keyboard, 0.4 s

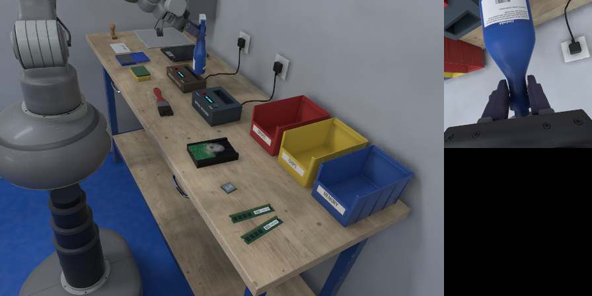R -37 444 1297, 85 51 13, -15 -1 99, 32. Camera 1611, 6 60 79, 100 -10 0

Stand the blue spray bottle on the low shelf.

> a80 s50 e2 x32
